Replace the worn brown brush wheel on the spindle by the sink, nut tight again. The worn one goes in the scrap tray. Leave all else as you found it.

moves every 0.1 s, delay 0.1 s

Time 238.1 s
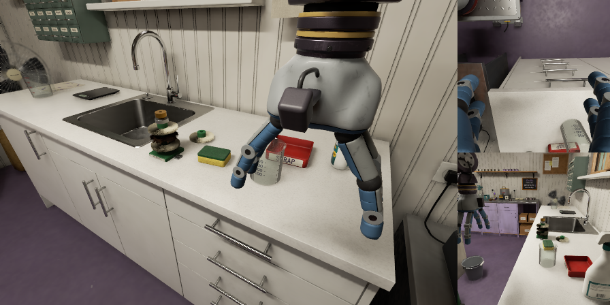C532 R523543301501600500413501550126t518426647i518574647m482574647r482426647e553472212 E531530

hold
B501500503
B504500511
B507500523
B511500534
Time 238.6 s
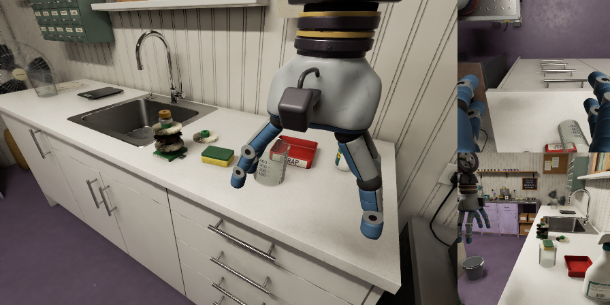C532 R522543301501600500413501549126t518426647i518574647m482574647r482426647e553472212 E531530

B514499545
B517499554
B520498562
B523496568
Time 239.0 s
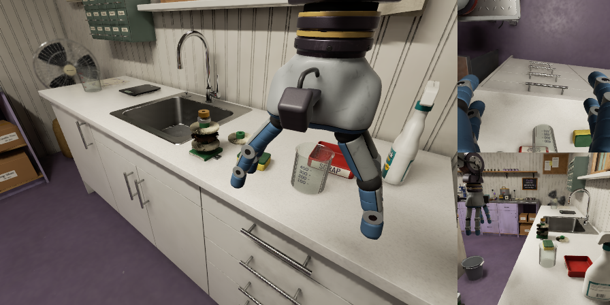C531 R517543303501600500413501549126t518426647i518574647m482574647r482426647e551473213 E531530

B524495573
B525494577
B525492579
B525491579
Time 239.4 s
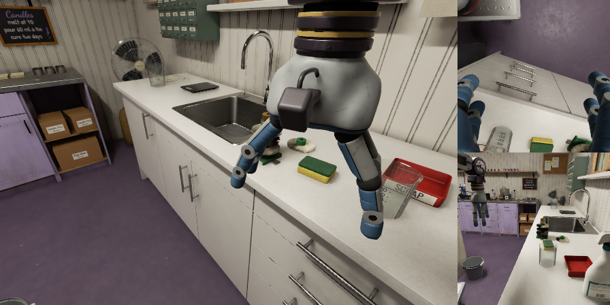C530 R517542302501600500413501549126t518426647i518574647m482574647r482426647e550472211 E531530

B524490577
B522488574
B519488568
B517489562
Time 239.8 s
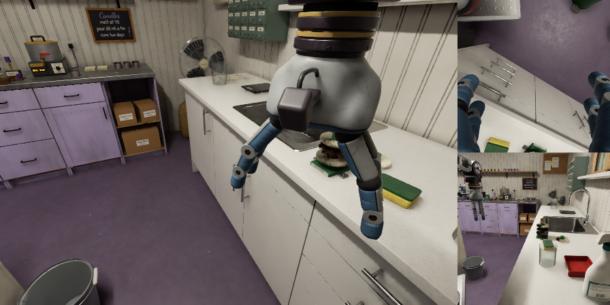C530 R519542301501600500413501549126t518426647i518574647m482574647r482426647e551472211 E531530

B514490554
B511491545
B508493534
B505495523
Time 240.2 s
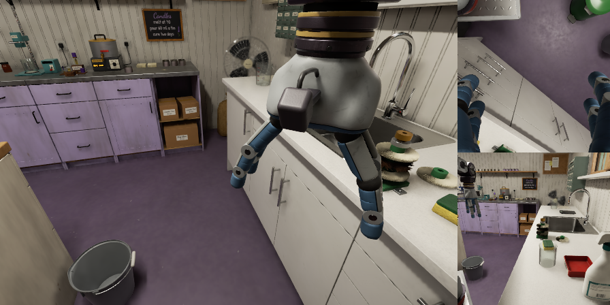C531 R520542300501600500413501549126t518426647i518574647m482574647r482426647e552472211 E531530

B502497512
hold
hold
hold
E490499
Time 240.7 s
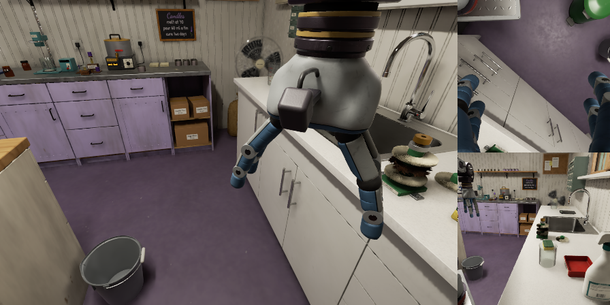C531 R523541302501600500414501551126t518426647i518574647m482574647r482426647e553470213 E531530

E465495
E432490
E400486
E379483
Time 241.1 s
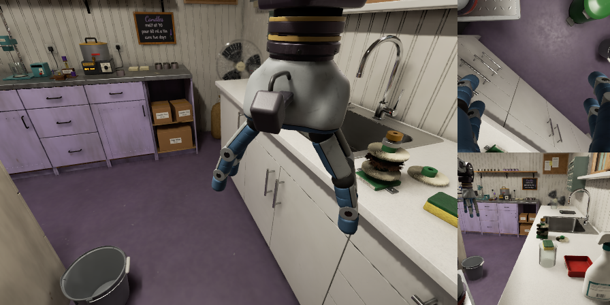C530 R516543301501600500410501543126t518426647i518574647m482574647r482426647e553472215 E524530

E375483
E389485
E419489
hold
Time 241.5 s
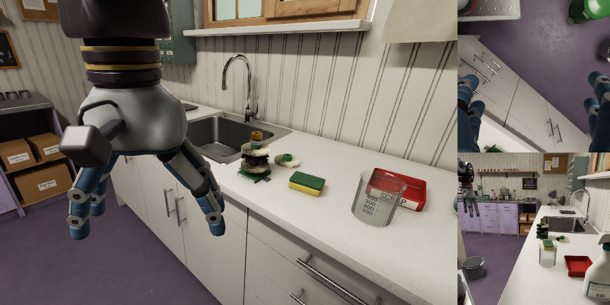C526 R479547300501600500400501497126t518426647i518574647m482574647r482426647e552477240 E495525

hold
hold
hold
hold
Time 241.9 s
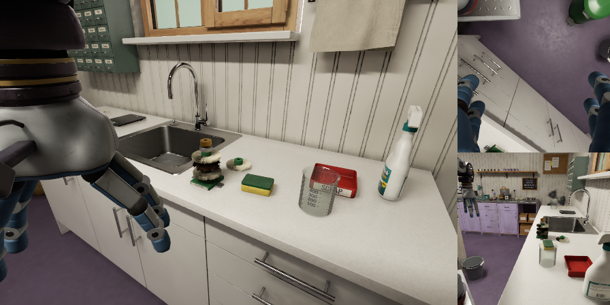C524 R466544291501600501404501473126t518426647i518574647m482574647r482426647e551473252 E486524

hold
hold
R501500509500509500500t500503500i500497500m500497500r500503500
R503500519500519500500t500506500i500494500m500494500r500506500
R505500530500531500500t500509500i500491500m500491500r500509500
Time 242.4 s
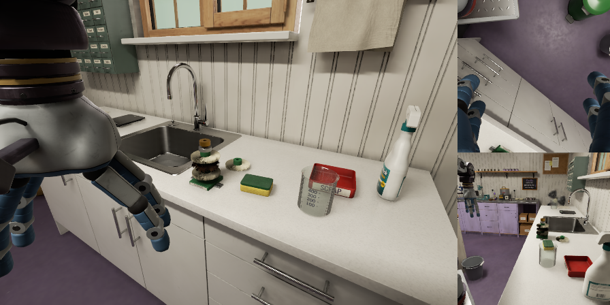C524 R466544294501600501402501481126t518428647i518572647m482572647r482428647e551473252 E486524

R506500538500540500500t500510500i500490500m500490500r500510500
R506501544500544500500t500509500i500490500m500490500r500510500
R507501545500546500500t500507500i500489500m500489500r500511500
R507501545501546500500t500505500i500489500m500489500r500511500
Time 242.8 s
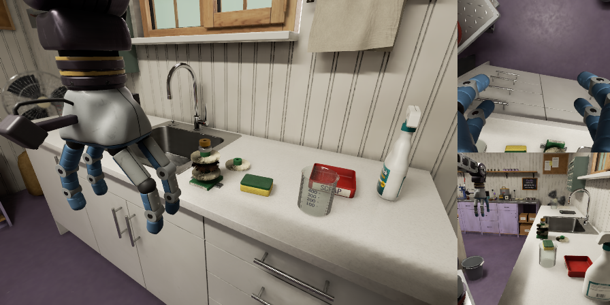C524 R468544311500600500408500539103t518440647i518559647m482559647r482441647e545473255 E486524

R507500545501546500500t500505500i500489500m500489500r500511500
R507500545500546500500t500506500i500489500m500489500r500511500
R507501545500546500500t500508500i500489500m500489500r500511500
R507501545501546499500t500508500i500489500m500489500r500511500
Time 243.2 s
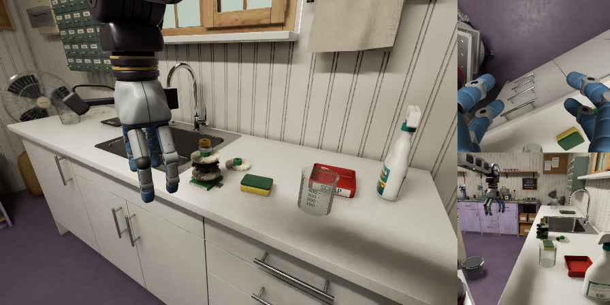C524 R471544330500600499455501589082t518447647i518546647m482546647r482454647e538474262 E486524

R507501545501546499500t500509500i500489500m500489500r500511500
R507501544500546500500t500509500i500495500m500495500r500505500
R507501544500547500500t500509500i500495500m500495500r500505500
R507502545501547500500t500509500
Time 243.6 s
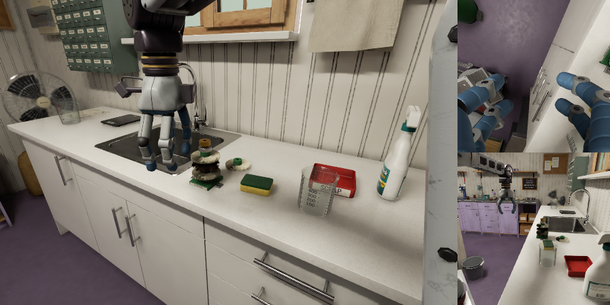C524 R474544349500600499522501598061t518459647i518536647m482536647r482464647e531476273 E486524

R506502545501546500500t500505500
R506501544500546500500t500501499i500497499m500497499r500503499
R507501545500546500500t500502500i500500499m500500499r500500499
R507502545500546500500t500502500
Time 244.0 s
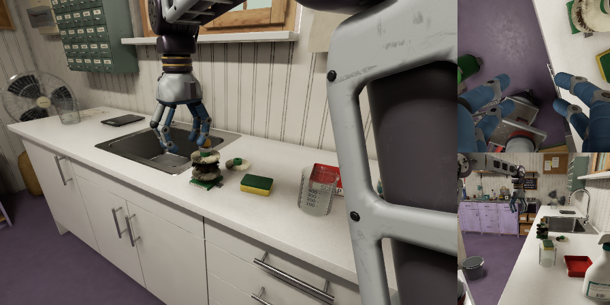C524 R476545369500600499579500561051t518465647i518532647m482532647r482468647e526480286 E486524

R507502545500546500500i500501500m500501500r500499500
R507502544500547500500
R507502544500547500500
R507502545500546499500
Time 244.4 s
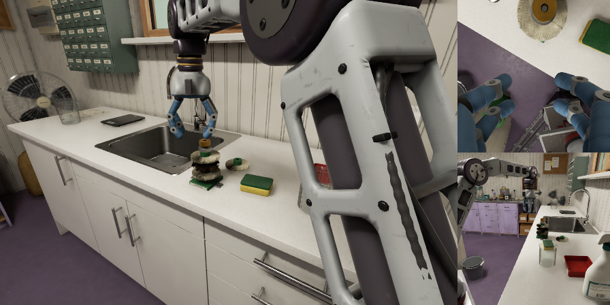C524 R479546388499600499600500495050t518467647i518533646m482533646r482467646e521487302 E486524

R507502544500546499500
R507502543500545500500
R506502540500542500500
R505502532500533500500
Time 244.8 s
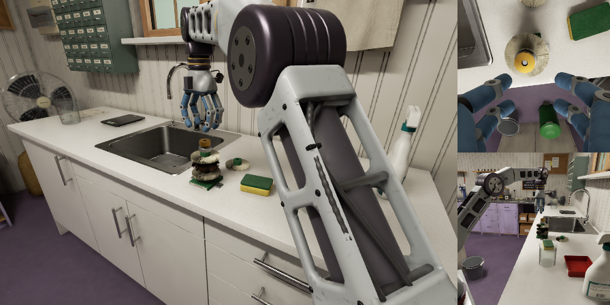C524 R481546407500600500575500434050t518467647i518533646m482533646r482467646e518500320 E486524

R503501521501522500500
R502500510501511500500
hold
hold
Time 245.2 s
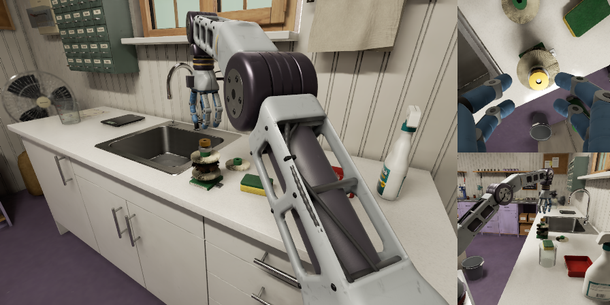C524 R483547415500600500554500416050t518467647i518533646m482533646r482467646e516511331 E486524

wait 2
R499500500
hold
R499500500
hold
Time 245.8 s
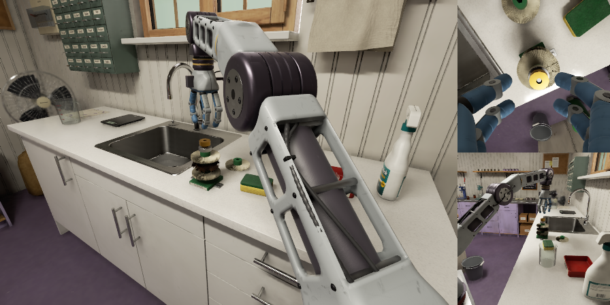C524 R482547415500600500554501416050t518467647i518533646m482533646r482467646e516511331 E486524

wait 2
R500508498t500504500i500497500m500497500r500503500
R499518496t500505500i500495500m500495500r500505500
R498528494t500505500
R498533493t500506500i500495500m500495500r500505500
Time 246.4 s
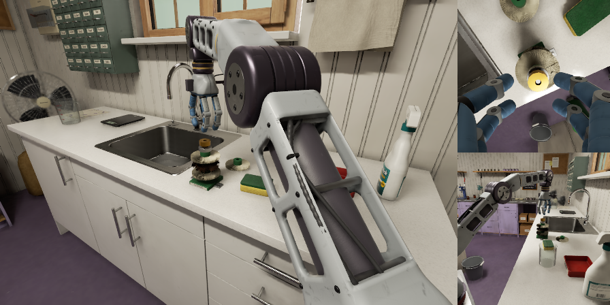C524 R482550414500600500554500416045t518470647i518531646m482531646r482469646e516509328 E486524

R499528495t500506500i500496500m500496500r500504500
R500520498500501500500t500506500i500496500m500496500r500504500
R500510499t500506500i500496500m500496500r500504500
R500503499500500500500t500506500i500496500m500496500r500504500
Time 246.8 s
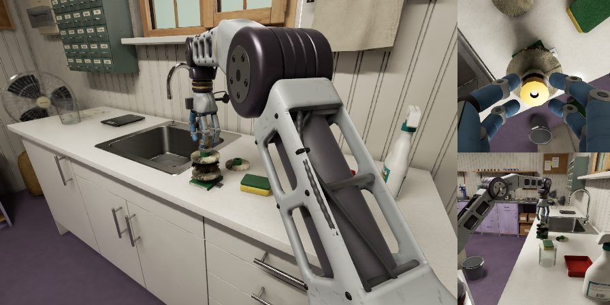C524 R482562412500600500554500416032t518477647i518526646m482526646r482474646e517505325 E486524

Rt500506500i500496500m500496500r500504500
Rt500506499i500496500m500496500r500504500
Rt500500499i500496500m500496500r500504500
Ri500496500m500496500r500504500
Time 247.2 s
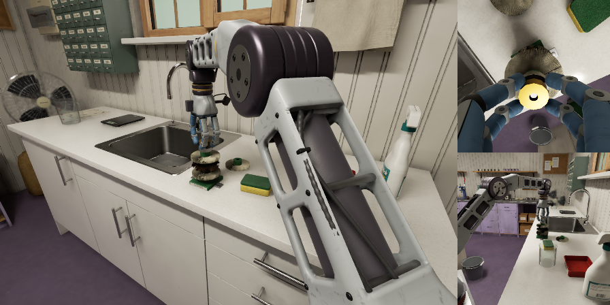C524 R481563412500600500554500416022t518483647i518521646m482521646r482479646e517504324 E486524

Rt500499500i500496500m500496500r500504500
Ri500496500m500496500r500504500
Rt500499500i500496500m500496500r500504500
Ri500501500m500496500r500504500
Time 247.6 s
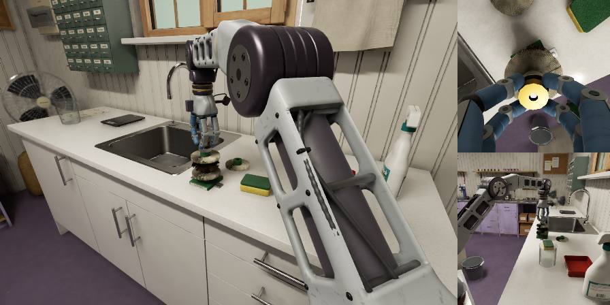C524 R482563412500600500554500416019t519482647i518517647m482517646r482483646e517504324 E486524

Ri500501500m500496500r500499500
R500500501500499500500t500501500i500498500m500499500r500501500
R500500501500495500500t500509497i500486495m500488495r500513495
R500500500500490500500t500516494i500476490m500479490r500523490
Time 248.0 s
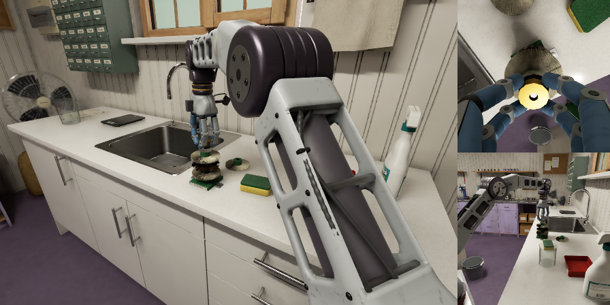C524 R482563412500600500555500416019t519482646i518517647m482514647r482485647e517504324 E486524

R500500500500484500500t500512495i500479491m500481491r500519491
R500499501500478500500t499513494i500476489m500481490r500518491
R500499501501469500500t499514494i500473487m500480490r500520490
R500499501501460500500t499515493i500471485m500477487r500524487
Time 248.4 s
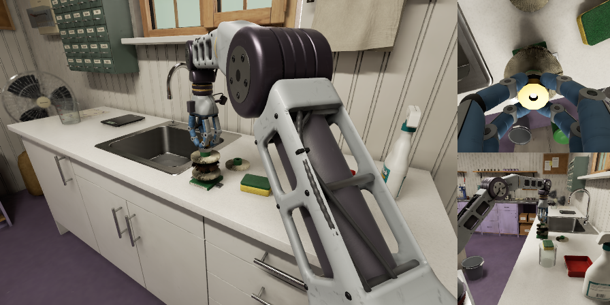C524 R482563412500600500575500434012t520487644i518515646m482509645r482489645e517505325 E486524

R500499501501450500500t498516492i500469483m500475485r500527485
R500498501501443500500
R500498501501440500500r500526485
R499498501500439501500
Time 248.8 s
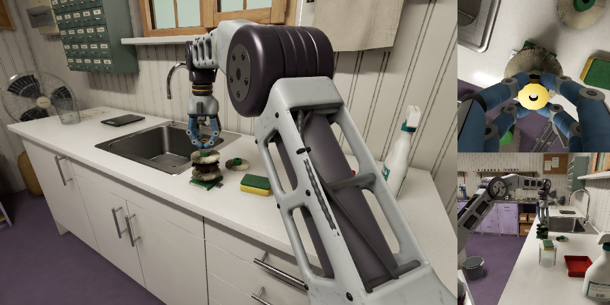C524 R482563412501600500600499503010t521488644i518515646m482508644r482490645e517504324 E486524

R499498502500439501500
R499498501501439500500
R499498501501439500500
R498498501501439500500
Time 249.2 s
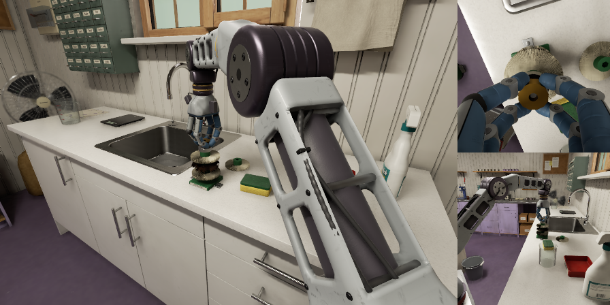C524 R482563412501600500560500580010t521488644i518514646m482508644r482490645e517504324 E486524

R498498500500439501500
R498498500500439501500
R498498500501440500500
R498498499501440500500
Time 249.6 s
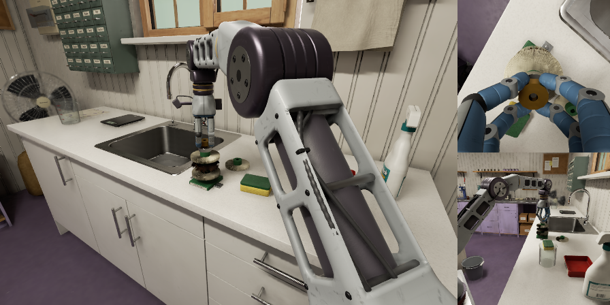C524 R482563412500600500476500597010t521488644i518514646m482508644r482490645e517505325 E486524

R498498499500439500500
R498498499500439500500
R498498498500439501500
R499498498500439501500
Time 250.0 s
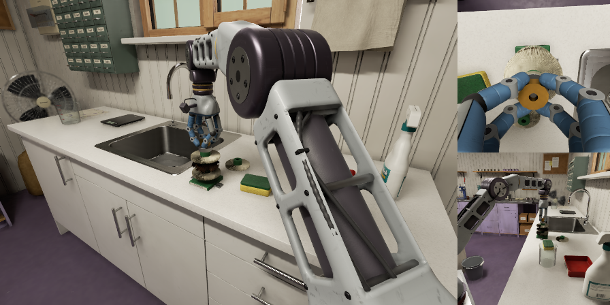C524 R482563412500600500409500542010t521488644i518514646m482508644r482490645e517505325 E486524

R499498498501439500500
R499498498501439500500
R500498498500440500500
R500498498500440500500
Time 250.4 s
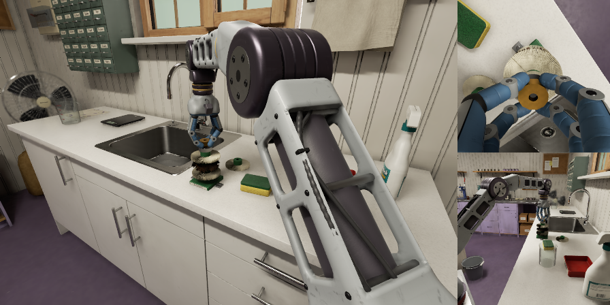C524 R482563412500600500410500456010t521488644i518514646m482508644r482490645e517505325 E486524

R500498498501439500500
R500498499501439500500
R501498499501440500500
R501498499500444500500
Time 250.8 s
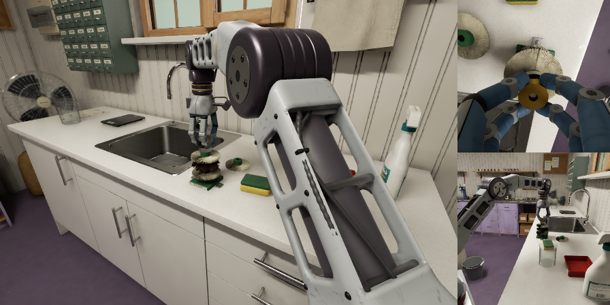C524 R481563412500600500478500402010t521488644i518514646m482508644r482490645e517505325 E486524

R501498500500464500500
hold
hold
hold
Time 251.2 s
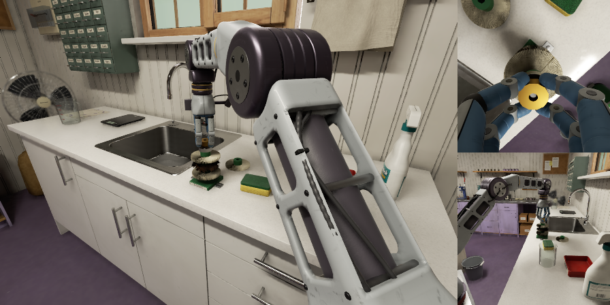C524 R481563412500600500521500402010t521488644i518514646m482508644r482490645e517505325 E486524

R501498500500503500500t498514493i500473486m500479488r500523487
R501498500500506500500t499504498i500486494m500492496r500509495
R501498500500509500500t498493501i500503500m500509501r500493501
R501498501500515501500t498490502i500509501m500515502r500487502
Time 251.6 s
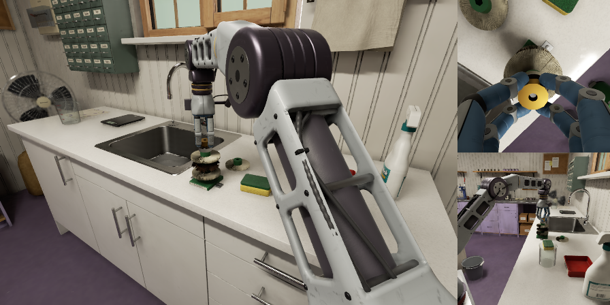C524 R481563412501600500516500401012t521487645i518514646m482509645r482489645e517505325 E486524

R501499501500531501500t498490502i500510501m500516502r500487502
R501500500500548500500t498493501i500508500m500513501r500489501
R500500500499557499500t499498501i500503500m500504501r500496501
R500500500499559500500i500499500m500499500r500500501
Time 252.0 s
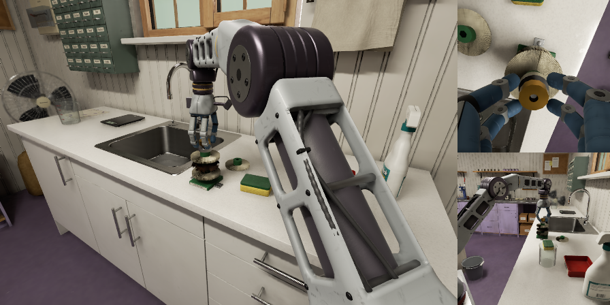C524 R482563412500600500463500407032t518476647i518524647m482525646r482476647e517504324 E486524

R500501500500560500500t501501500r500502500
R500499500500560500500i500499500
R499500500499560500500
R500500500499560500500
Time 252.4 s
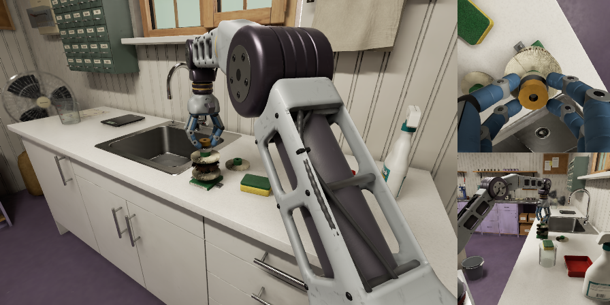C524 R482562412500600500405500470030t519477647i518523647m482523646r482477647e517504324 E486524

R500500500499561500500
R500500500500561500500
R500500500500560500500
R500499500500560500500
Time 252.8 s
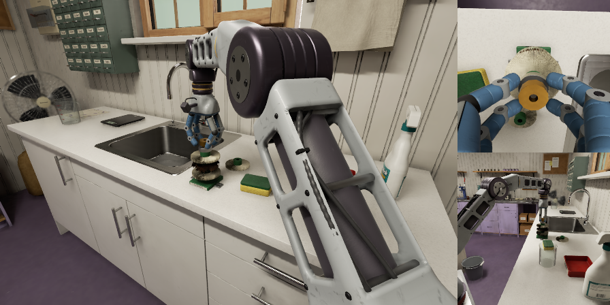C524 R482563412500600500417500556030t519477647i518523647m482523646r482477647e517505325 E486524

R500500500499560500500
R500500500499560500500
R500500500500560500500
R500500500500561500500
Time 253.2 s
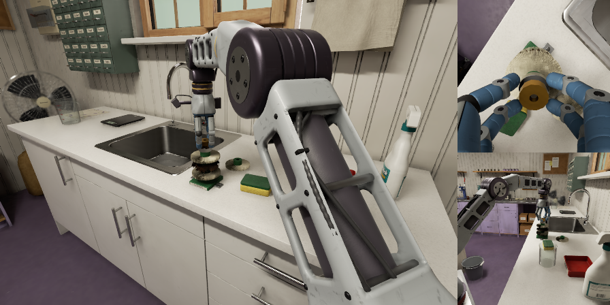C524 R482562412500600500491500600030t519477647i518523647m482523646r482477647e517505325 E486524

R500500500500561500500
R500500500499560500500
R500499500499560500500
R500500500500560500500
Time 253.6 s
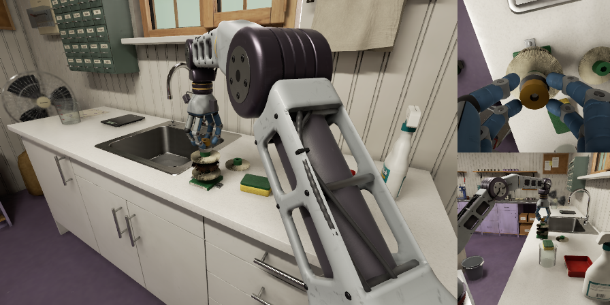C524 R482562412500600500572500569030t519477647i518523647m482523646r482477647e517505325 E486524

R500500500500560500500
R500500500500560500500
R500500500499560500500
R500499500499561500500
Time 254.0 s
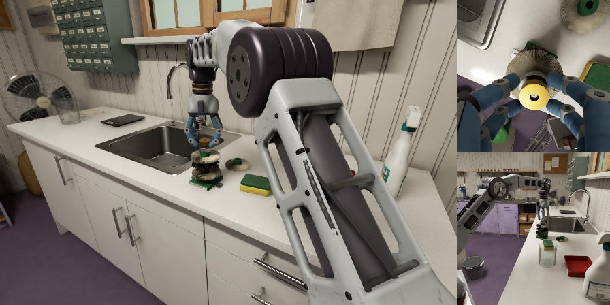C524 R482562412500600500599500487030t519477647i518523647m482523646r482477647e517505325 E486524

R500500500500561500500
R500500500500556500500
R500500500500535500500
R500500500500513500500
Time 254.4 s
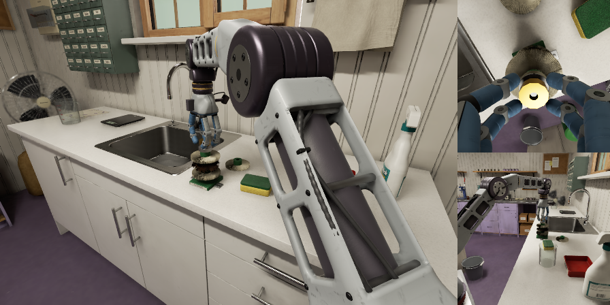C524 R482562412500600500557500418030t519477647i518523647m482523646r482477647e517504324 E486524

hold
R500500500
Rt500502500i500498500m500499500r500502500
R500500500499499500500t500505500i500495500m500495500r500505500
R500500500499498500500t500505500i500495500m500492500r500505500
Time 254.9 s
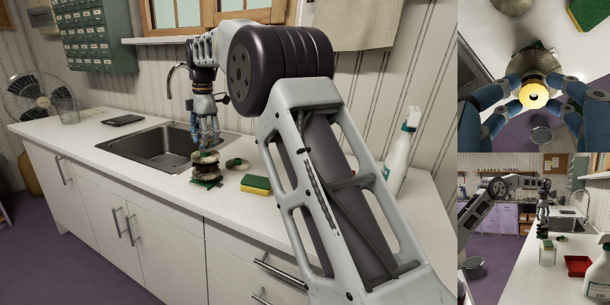C524 R482562412500600500553500415028t519478647i518522647m482523646r482478647e517504324 E486524

R500500500500497500500t500505500i500495500m500495500r500505500
R501500500500495500500t500505500i500495500m500495500r500505500
R500500500500492500500t500502499i500498499m500498499r500502499
R500500500500487500500t500505498i500493498m500494498r500507498
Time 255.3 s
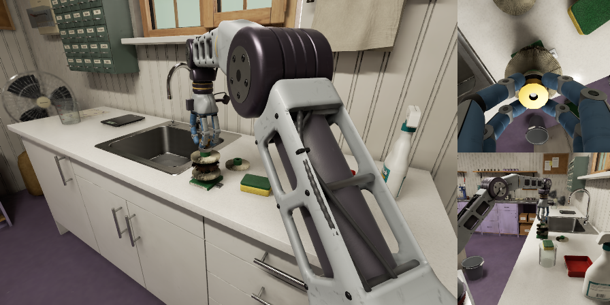C524 R482562412500600500558500419017t519484647i518517647m482516647r482483647e517505325 E486524

R500500500501470500500t500506497i500491496m500491496r500509496
R500500500501453500500m500493497
R500499500501444500500m500493498r500506498
R500499500500441500500i500492497r500507497
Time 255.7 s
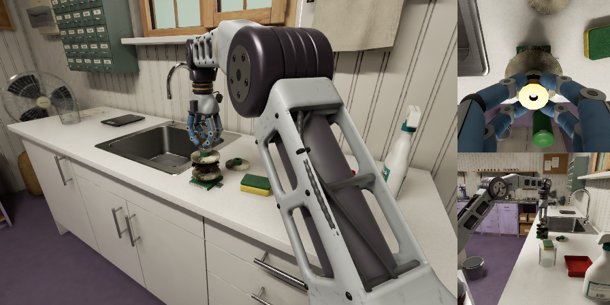C524 R482562412500600500591500458013t519485646i518515646m482514645r482486645e517505324 E486524

R500499500501440500500t499505498i500491497m500491497r500508497
R500499500501439500500t499506497i500490496m500490496r500510496
R500499500501439500500t499507497i500489496
R499499500500440500500m500490496
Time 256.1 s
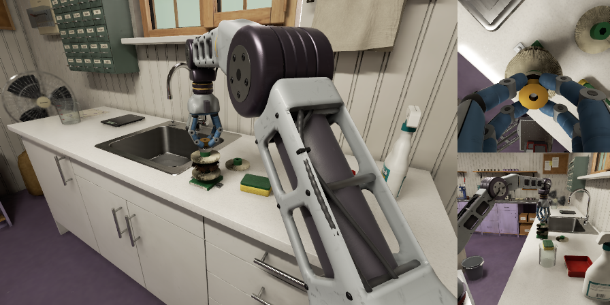C524 R482562412500600500590500544013t519486645i518514645m482514645r482486645e517504324 E486524

R499499500500440500500
R500499500501439500500
R500499500501439501500
R500499500500440500500
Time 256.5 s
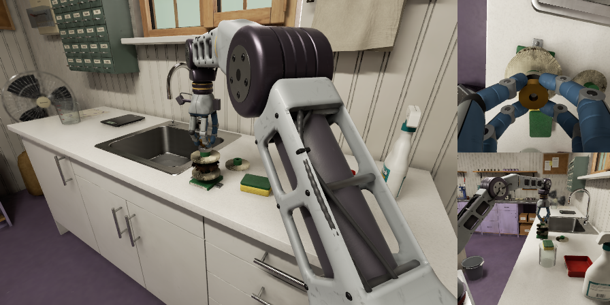C524 R482562412500600501521499598012t519486645i518514646m482514645r482486645e517504324 E486524

R500499500500440500500
R500499500500439500500
R500499499501439500500
R500499499501440500500
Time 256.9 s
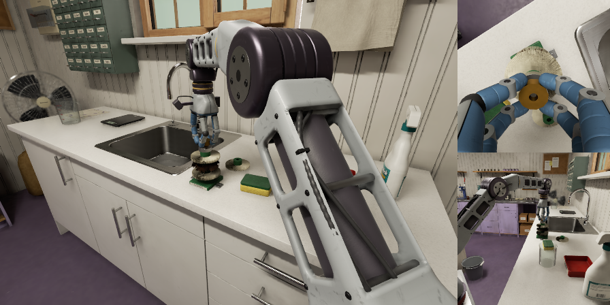C524 R482562412500600500437500577012t519486645i518514646m482513645r482486645e517505325 E486524

R500499499500440500500
R500499500500440500500
R500499500500440500500
R500499499500439500500
